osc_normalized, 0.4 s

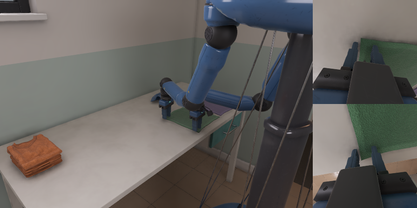R 356 89 824, 3 -6 -100, 44 -90 7, 31. L 559 191 824, 3 -6 -100, 48 -87 7, 33. Base. Camera -636 770 1484, 84 -36 -40, -38 -92 2

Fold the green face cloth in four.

[0.001, 0.000, -0.030, 0.000, 0.000, 0.000, 0.33, 0.001, 0.001, -0.017, 0.000, 0.000, 0.000, 0.30, 0.000, 0.000, 0.000]
